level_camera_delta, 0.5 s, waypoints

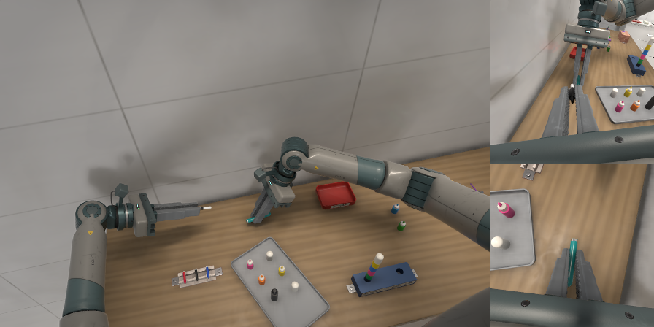R -1 893 570, -40 91 -15, -34 0 94, 11. L -173 791 533, 88 36 33, 43 -28 -86, 11. Base. Camera 928, -3 75 66, 100 4 0

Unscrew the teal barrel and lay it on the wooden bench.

R501520500500500500515 L500500500409463466489 B500500500
